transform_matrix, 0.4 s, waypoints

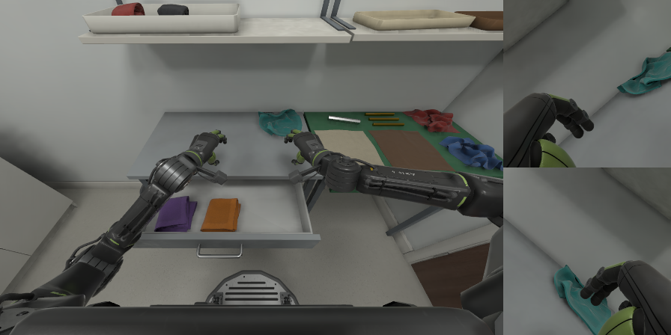R 519 -143 870, 54 16 -83, 80 22 56, 60, tips 15 9 124, 24 84 126, 6 85 125, -10 40 66, -21 39 60. L 520 110 868, 54 -14 -83, -80 23 -56, 60, tips 15 -9 124, 24 -84 125, 6 -84 125, -10 -40 66, -22 -39 59. Base. Head 0 50. Camera 99 -4 1280, 64 0 -77, 0 -100 0
right matrix: -0.276 0.795 0.540 0.519 0.961 0.224 0.161 -0.143 0.007 0.564 -0.826 0.870; gripper: 0.060; thumb: 0.015 0.009 0.124; index: 0.024 0.084 0.126; middle: 0.006 0.085 0.125; ring: -0.010 0.040 0.066; little: -0.021 0.039 0.060
left matrix: -0.271 -0.797 0.540 0.520 -0.962 0.231 -0.142 0.110 -0.012 -0.558 -0.829 0.868; gripper: 0.060; thumb: 0.015 -0.009 0.124; index: 0.024 -0.084 0.125; middle: 0.006 -0.084 0.125; ring: -0.010 -0.040 0.066; little: -0.022 -0.039 0.059
base: 0.000 0.000 0.000
head: 0.000 0.870

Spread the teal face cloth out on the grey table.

right matrix: -0.276 0.794 0.541 0.519 0.961 0.226 0.159 -0.141 0.004 0.564 -0.826 0.871; index: 0.024 0.084 0.125
left matrix: -0.271 -0.797 0.540 0.520 -0.963 0.229 -0.145 0.111 -0.008 -0.559 -0.829 0.868; index: 0.024 -0.085 0.125; middle: 0.007 -0.085 0.125; little: -0.021 -0.039 0.059
base: 0.002 -0.067 0.000
